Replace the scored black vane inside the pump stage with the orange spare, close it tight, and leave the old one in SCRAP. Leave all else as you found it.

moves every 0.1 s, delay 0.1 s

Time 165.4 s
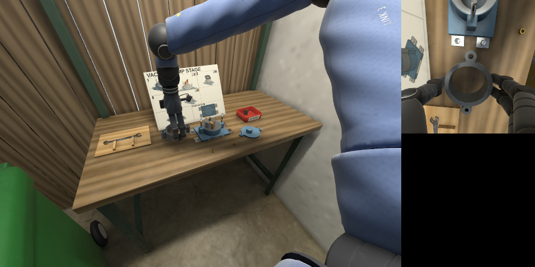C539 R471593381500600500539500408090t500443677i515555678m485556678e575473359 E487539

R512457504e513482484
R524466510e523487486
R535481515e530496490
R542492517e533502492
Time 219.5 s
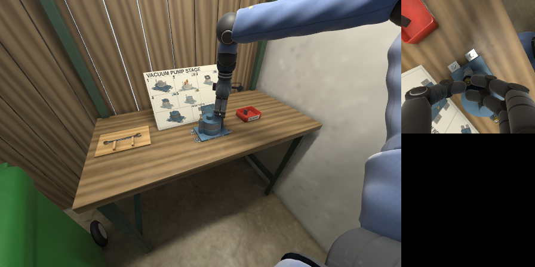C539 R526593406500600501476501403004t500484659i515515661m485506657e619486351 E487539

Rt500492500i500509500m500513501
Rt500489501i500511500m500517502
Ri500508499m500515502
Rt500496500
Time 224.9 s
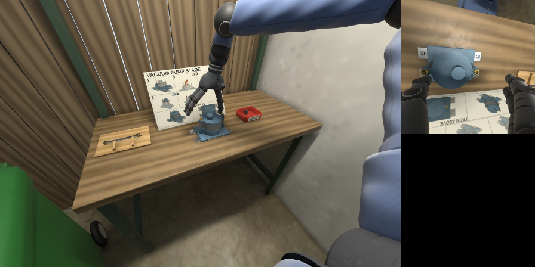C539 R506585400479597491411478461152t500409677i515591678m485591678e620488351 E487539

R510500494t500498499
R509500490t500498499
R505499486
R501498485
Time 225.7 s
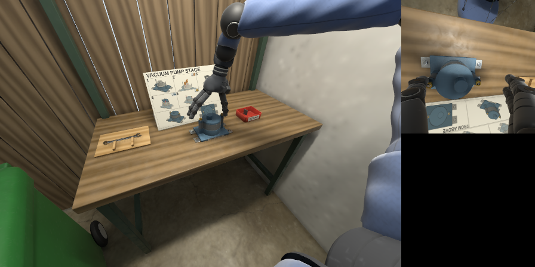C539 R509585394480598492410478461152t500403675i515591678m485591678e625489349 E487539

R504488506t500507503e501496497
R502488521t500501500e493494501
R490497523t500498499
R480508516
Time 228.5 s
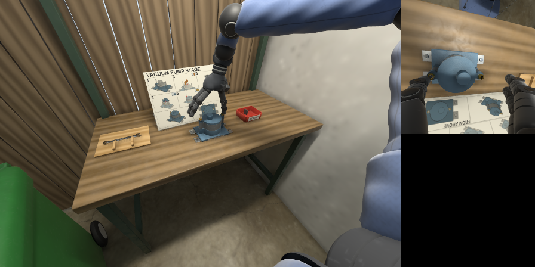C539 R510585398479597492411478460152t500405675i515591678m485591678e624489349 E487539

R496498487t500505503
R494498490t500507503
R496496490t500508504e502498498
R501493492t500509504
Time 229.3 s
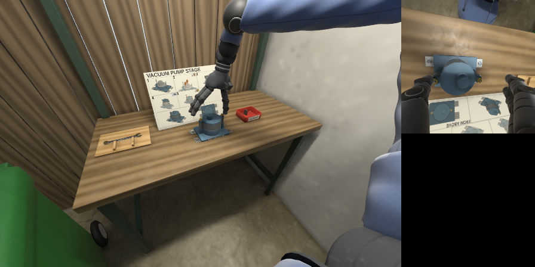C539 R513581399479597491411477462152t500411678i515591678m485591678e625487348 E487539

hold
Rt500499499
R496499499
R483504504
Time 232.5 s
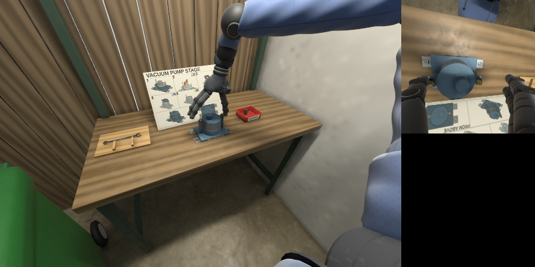C539 R510585395479598492411478461152t500403674i515591678m485591678e624488349 E487539

R501493492
R504488506t500507503
R503487521t500500501
R490497523t500497499
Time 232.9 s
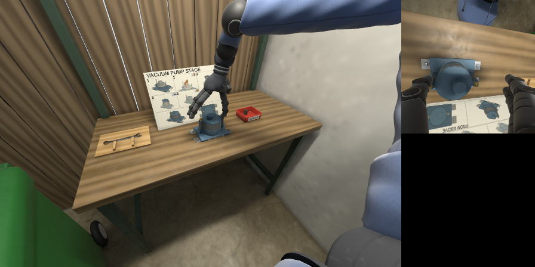C539 R511582396479597492411477461152t500411678i515591678m485591678e624487348 E487539

R479508516e478501514
R485510504
R497506493
R507502493
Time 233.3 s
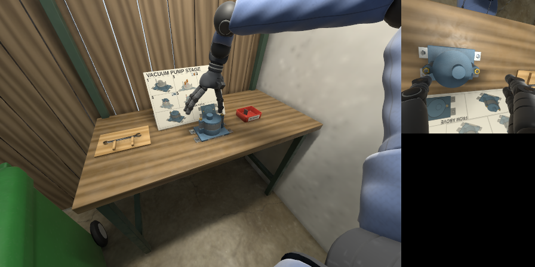C539 R506585401480597491411478461152t500408677i515591678m485591678e619488351 E487539

R510501496
R510501494
R508500490
R505499486
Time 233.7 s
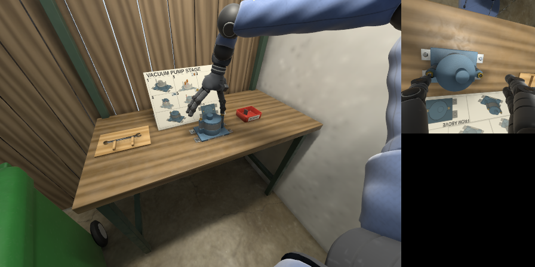C539 R509585399479597492411478460152t500406676i515591678m485591678e623489350 E487539

R501499485
R496498488t500505503
R493498490t500506503
R496496490t500508503e502499498
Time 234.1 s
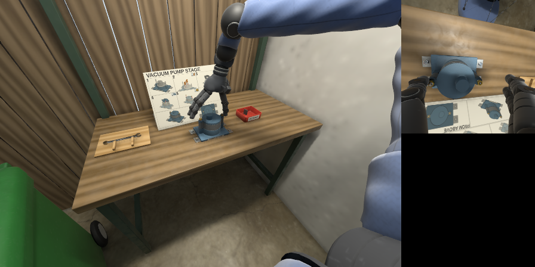C539 R510585395480598492411478461152t500403674i515591678m485591678e624489349 E487539

R501493492t500509504
R504488506t500507503
R503488521t500501500
R490497523t500497499
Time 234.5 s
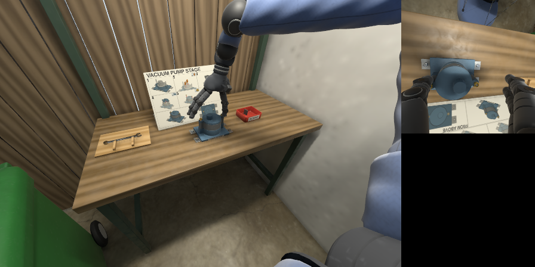C539 R511582396479597492411478461152t500412678i515591678m485591678e624487348 E487539

R479508516t500496498
R484510504e488502509
R497506493
R507502492
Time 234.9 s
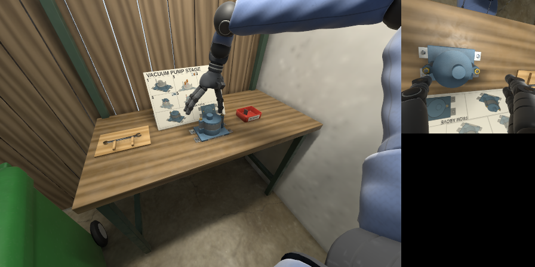C539 R505585401480597491411478461152t500408677i515591678m485591678e619488351 E487539

R510500496
R510501494
R509500490
R506499486t500501501
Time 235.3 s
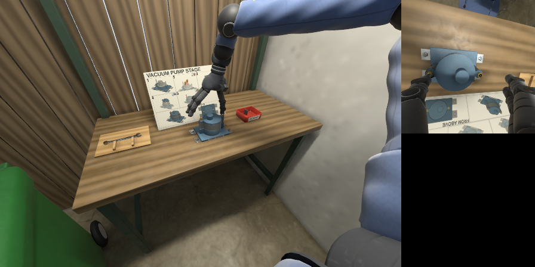C539 R509586399479598492411478460152t500406675i515591678m485591678e623488350 E487539

R501499485t500503502
R496499488t500505503
R493498490t500507503
R496495490t500508503
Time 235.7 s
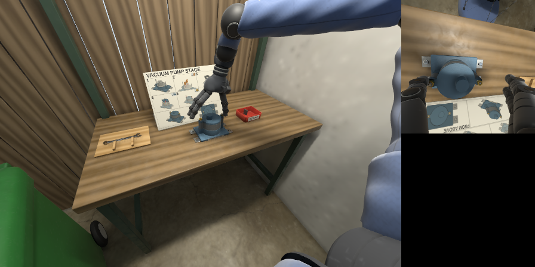C539 R510586395480598492411478461152t500403675i515591678m485591678e624489349 E487539

R502492492t500509504
R508489508t500506502e504498496
R510487523t500499500e498495498
R506491518t500497499
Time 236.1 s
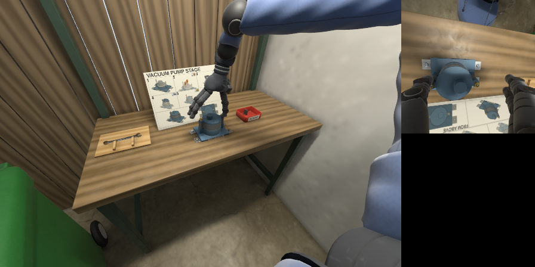C539 R512582396479597492411477461152t500412678i515591678m485591678e625487348 E487539

hold
R500498499
Rt500499499
R496499499
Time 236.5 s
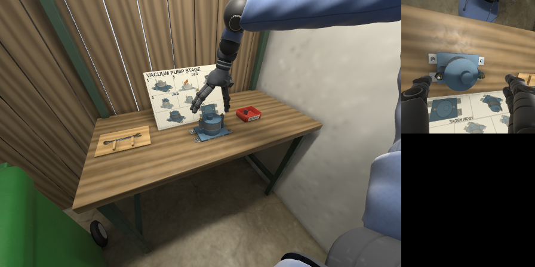C539 R513581399479597491411477461152t500409677i515591678m485591678e625487347 E487539

R483505504
R473510508
R480510502
R495507493
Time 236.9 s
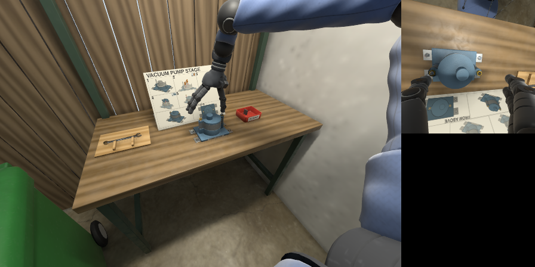C539 R506584402480597491411478461152t500408676i515591678m485591678e618488352 E487539

R507502492
R511500496
R511501494
R509500490e510502495
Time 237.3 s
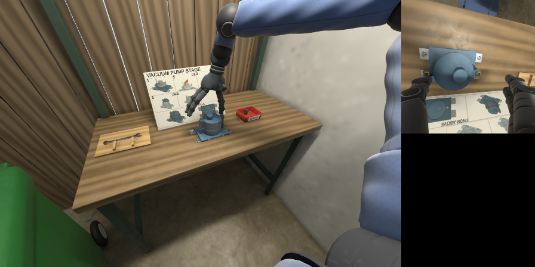C539 R508585400479597492411478460152t500407676i515591678m485591678e622489350 E487539

R505499487
R501499486t500504502
R496499488
R494498490t500507503
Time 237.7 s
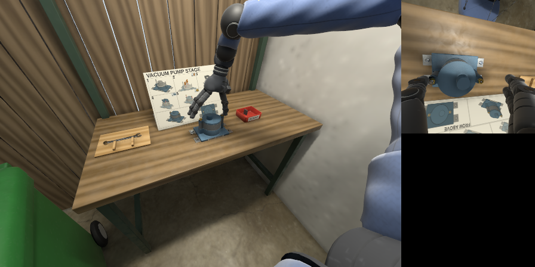C539 R510586396480598492411478461152t500403674i515591678m485591678e624489349 E487539

R497496490t500508504
R501493492t500509504
R504489506
R503487521t500499500e494495501
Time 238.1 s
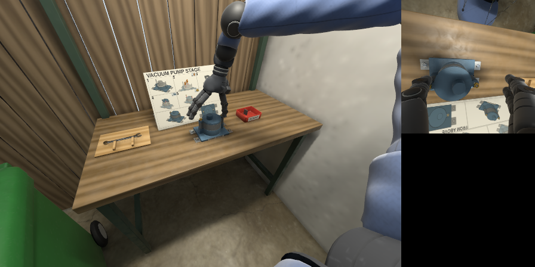C539 R510584393479598492410478461152t500411678i515591678m485591678e625488348 E487539

R490496523t500497499
R479507516
R484510504
R497507493t500499499
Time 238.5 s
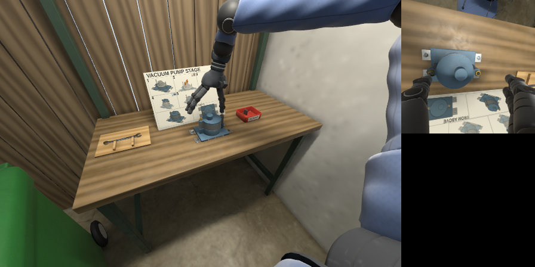C539 R505584401479597491411477461152t500409677i515591678m485591678e618488352 E487539

R507503492
R510501496
R511501494t500497499
R510500490
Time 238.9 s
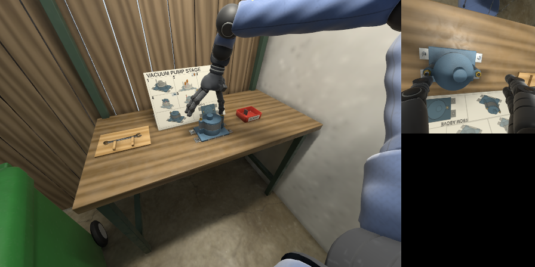C539 R508586400479598492411478459152t500409677i515591678m485591678e622489350 E487539

R506500486
R501499486e507502496
R496499488t500504502
R493498490t500505502
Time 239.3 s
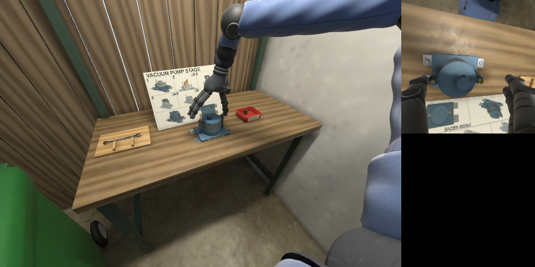C539 R510585396479598492411478461152t500404675i515591678m485591678e624488349 E487539

R496496490t500507503
R501493492t500508503
R505489506
R503487521t500499500
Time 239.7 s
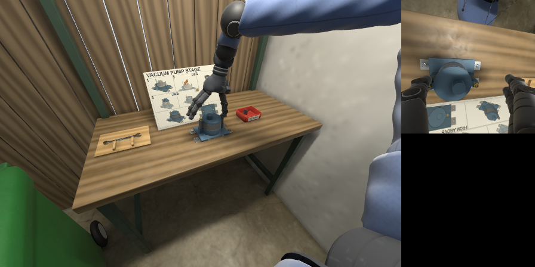C539 R510584393479598492410478461152t500410677i515591678m485591678e625488348 E487539

R490496523e483497510
R479508516e478501515
R484510504e488504510
R497507494
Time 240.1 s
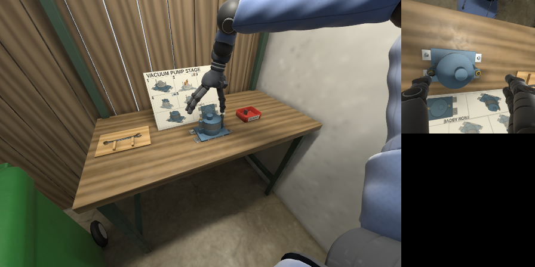C539 R505584401479597491411477461152t500408677i515591678m485591678e618487352 E487539

R507502493
R510500496
R510501494t500499499
R509501490
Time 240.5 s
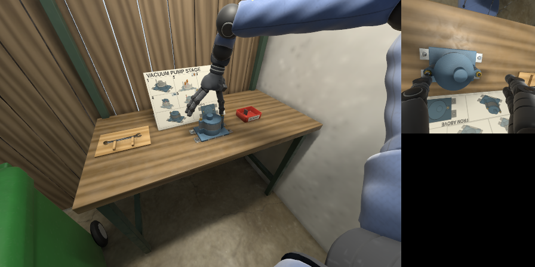C539 R508586400479597492411478460152t500408677i515591678m485591678e622488350 E487539

R506500486
R501498485t500504502
R495498488t500505502
R493499490t500506503
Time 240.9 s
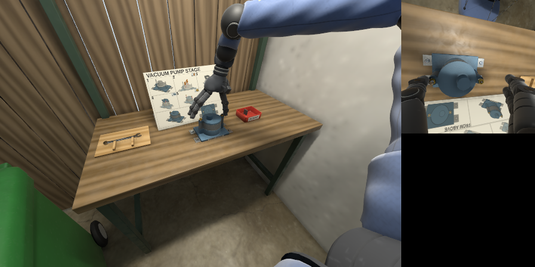C539 R510586395480598492411478461152t500404675i515591678m485591678e624489349 E487539

R496496490t500507503
R502492492t500508503
R508488508t500505502e504497495
R510487523t500499500e498495498
